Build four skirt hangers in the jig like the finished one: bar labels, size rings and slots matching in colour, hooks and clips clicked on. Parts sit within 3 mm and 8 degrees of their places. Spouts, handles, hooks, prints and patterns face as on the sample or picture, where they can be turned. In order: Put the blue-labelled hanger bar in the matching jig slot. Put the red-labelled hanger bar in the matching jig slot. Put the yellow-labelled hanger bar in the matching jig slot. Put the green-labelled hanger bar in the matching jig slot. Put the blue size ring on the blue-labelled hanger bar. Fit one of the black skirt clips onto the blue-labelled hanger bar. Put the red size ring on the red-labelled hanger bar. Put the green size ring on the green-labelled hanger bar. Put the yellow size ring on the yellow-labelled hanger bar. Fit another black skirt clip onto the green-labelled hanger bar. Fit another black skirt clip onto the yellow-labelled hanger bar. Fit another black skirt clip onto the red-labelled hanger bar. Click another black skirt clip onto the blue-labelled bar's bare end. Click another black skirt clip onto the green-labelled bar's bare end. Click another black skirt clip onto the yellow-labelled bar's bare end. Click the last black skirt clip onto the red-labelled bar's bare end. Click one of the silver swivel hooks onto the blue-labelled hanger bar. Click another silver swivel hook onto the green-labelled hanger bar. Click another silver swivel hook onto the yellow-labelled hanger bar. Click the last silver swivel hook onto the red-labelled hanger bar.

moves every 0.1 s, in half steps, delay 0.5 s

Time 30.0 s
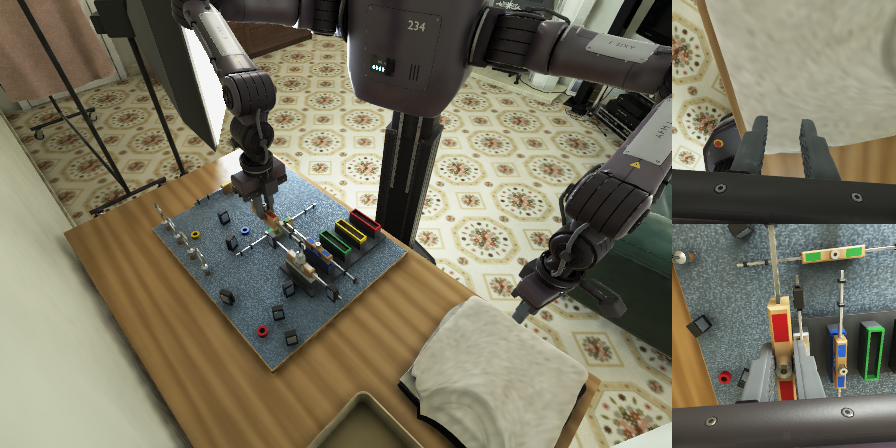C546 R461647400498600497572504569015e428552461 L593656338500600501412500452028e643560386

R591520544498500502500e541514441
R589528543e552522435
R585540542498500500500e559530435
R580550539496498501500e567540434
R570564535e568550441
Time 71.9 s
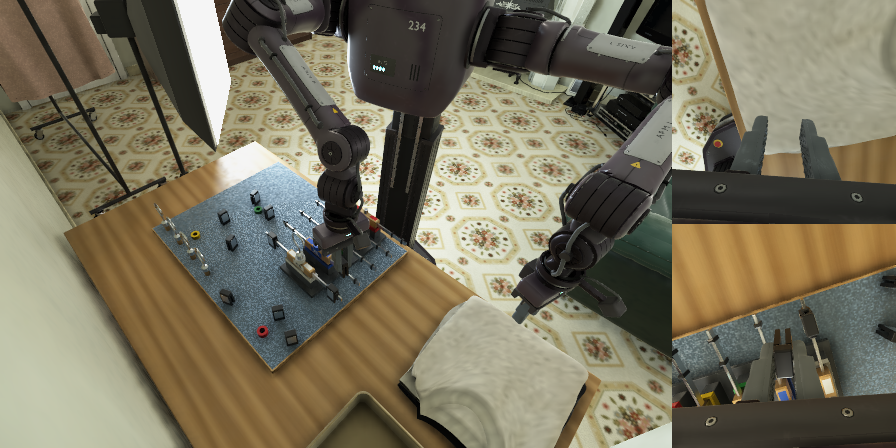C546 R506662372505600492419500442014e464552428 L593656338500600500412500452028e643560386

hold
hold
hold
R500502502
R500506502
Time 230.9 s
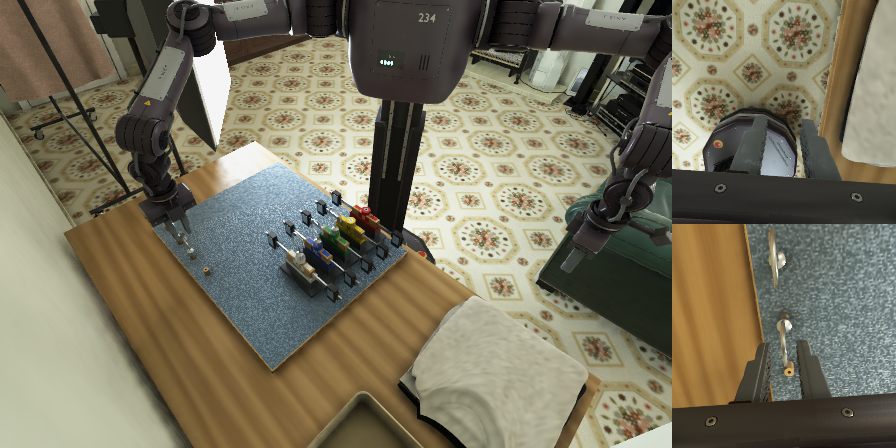C546 R402672401500600500572499569022e420569465 L629656369500600500429500430029e664561429

R500510502
hold
hold
R502498502500500502478
hold
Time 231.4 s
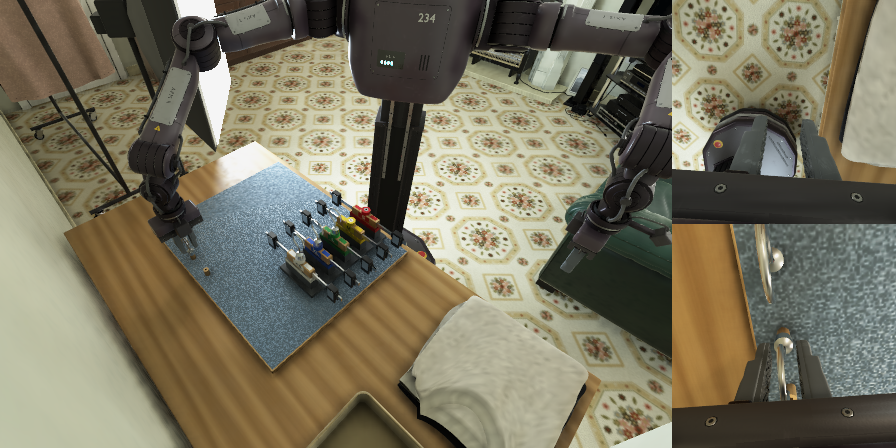C546 R403684401500600501573499568022e422575462 L629656369500600500429500430029e664561429

hold
hold
hold
hold
hold
hold
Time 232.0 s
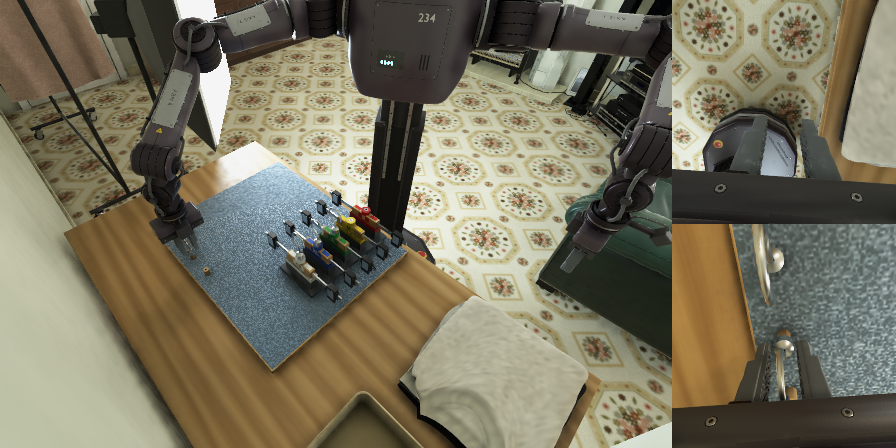C546 R403685401500600500573500568016e422575462 L629656369500600500429500430029e664561429

R500488502
R503474505
R518458512498500498500
R540448523e484468537
R564450534498500498500
R586460540498500498500
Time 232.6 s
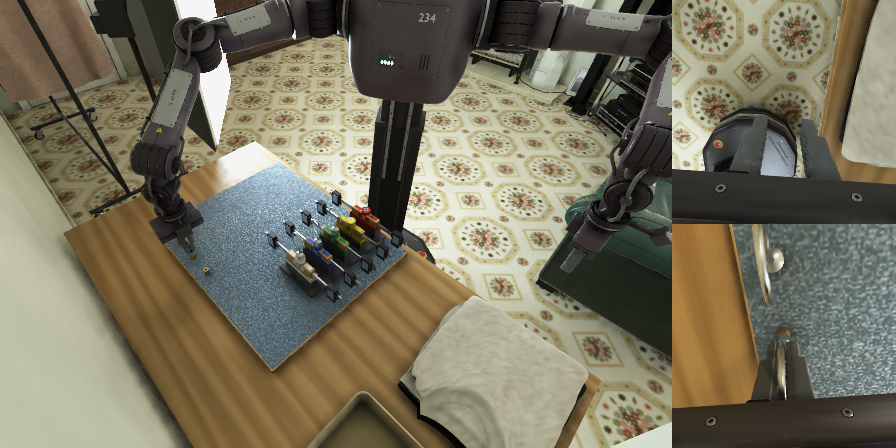C546 R403684401500600500573500568004e422575462 L629656369500600500429500430029e664561429

R594468540498500498500
R596472539496498497500
R601478536
R602480532499500496500
R602482530499500496500e498494500
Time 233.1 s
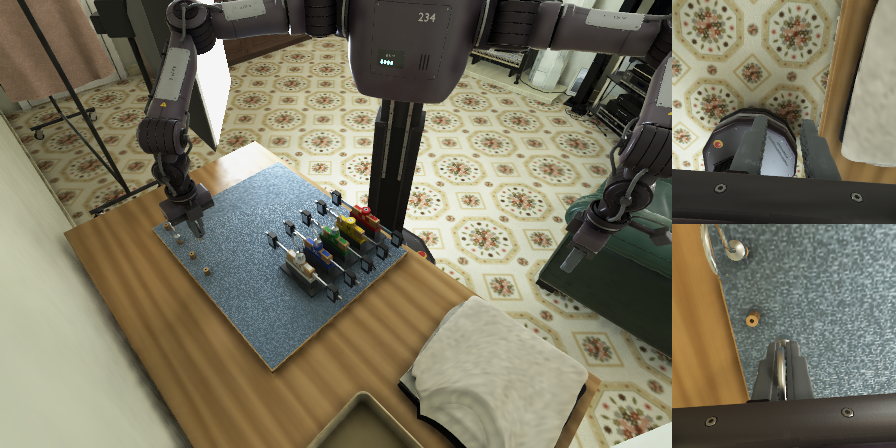C546 R416672408501600499573500568004e417568475 L629656369500600500429500430029e664560429

R603482526497498495500
R606482520
R607486516498500498500
R606488512496500497500
R607488506497498495500e515498438
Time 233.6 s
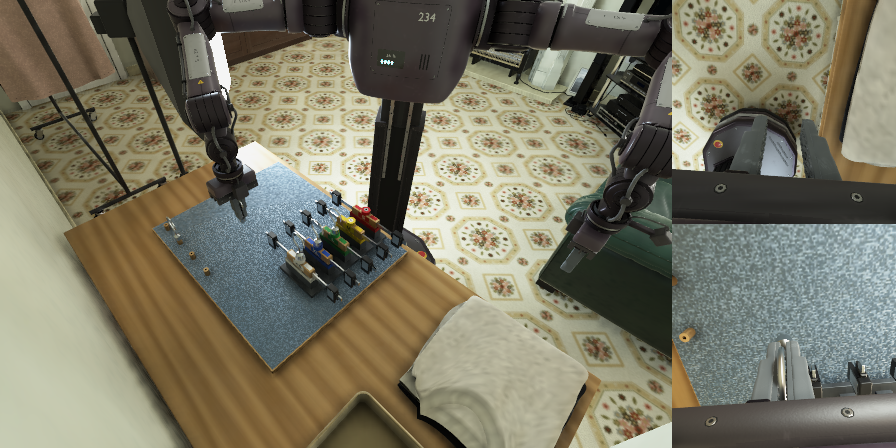C546 R444666417503600496573500569004e416567482 L629656369500600500429500430029e664560429

R605490504497498495500e526498426
R606492500e532506415
R607494496498500498500e542508407
R604494491497500495500e553506411
R592498489
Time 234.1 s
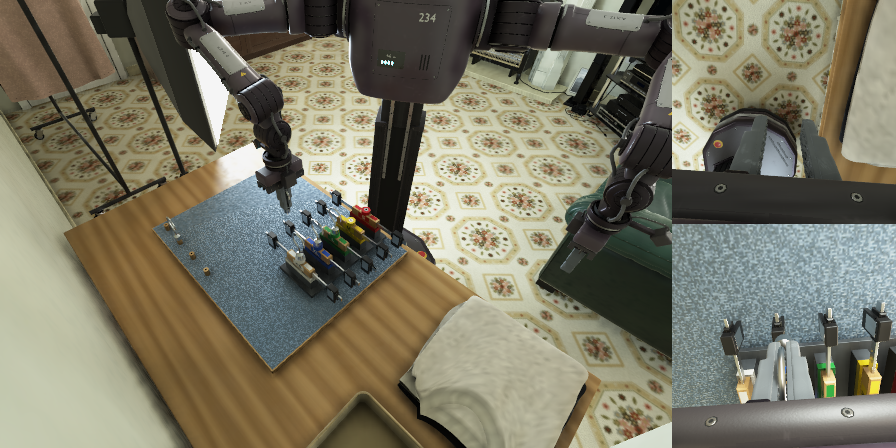C546 R471662421505600494572501569004e417567475 L629656369500600500429500430029e664560429

R578502490496500497500
R552506495
R529508498
R510506500
hold
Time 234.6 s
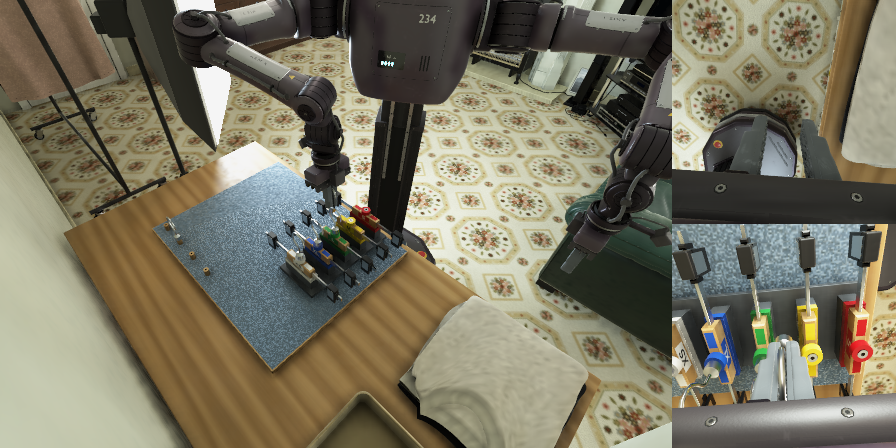C546 R500660419508599492572500570004e427568452 L629656369500600500429500430029e664561429

hold
hold
hold
hold
R498498502
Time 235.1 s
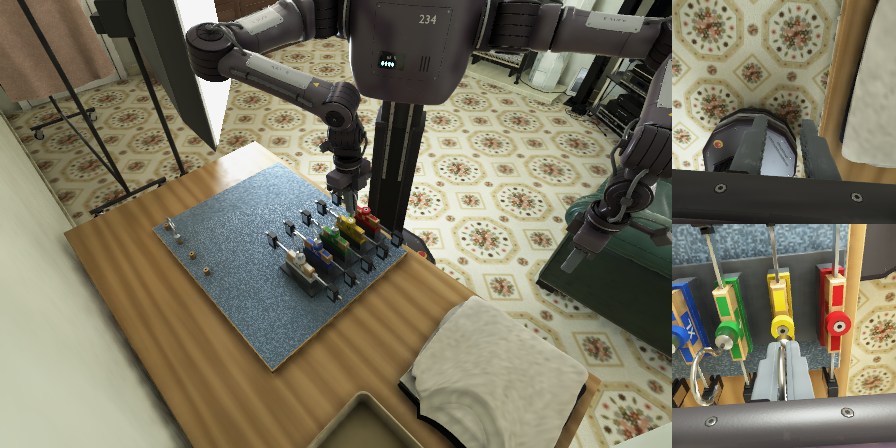C546 R511662417509599490572500570004e436571441 L629656369500600500429500430029e664561429

R496498501
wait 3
R499504504500498500500
R499510504502498500500
R498510502
R498508502
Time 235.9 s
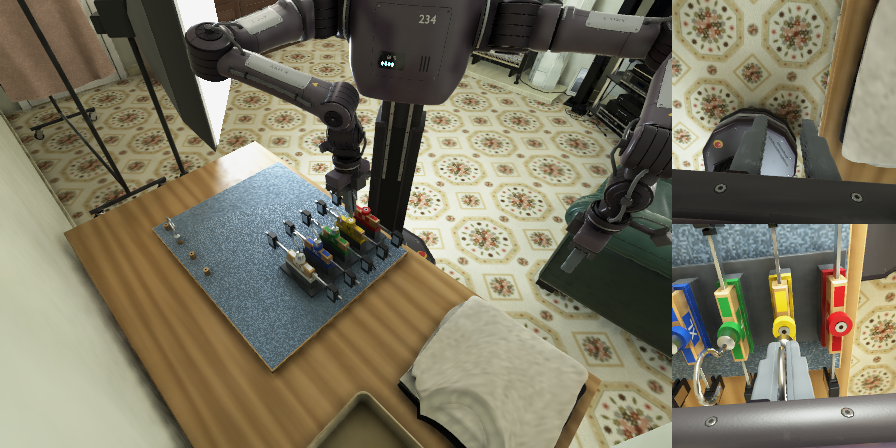C546 R510662417509599490572500570004e436571441 L629656369500600500429500430029e664561429

R497506505
R494502509
R494504509502500502500
R497504504503500505500
R500508500510500510500
R502510500514500513500e546488458
